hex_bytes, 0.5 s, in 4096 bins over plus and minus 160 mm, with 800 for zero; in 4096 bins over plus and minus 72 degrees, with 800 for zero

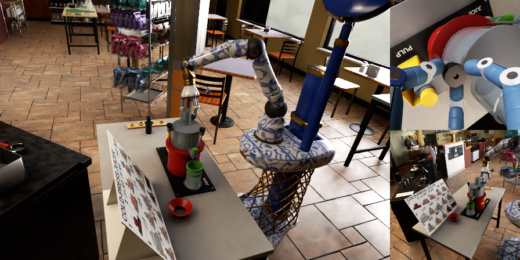R 40 607 1208, 17 91 -37, -59 -21 -78, 25, tips 0 -22 146, 18 11 146, -15 11 147. Base. Camera 878, 4 50 87, 100 -9 0

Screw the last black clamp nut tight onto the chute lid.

8147ED7FE5C76ABDDDF2080084D7DE7A07C37BE8697C77B8800800800
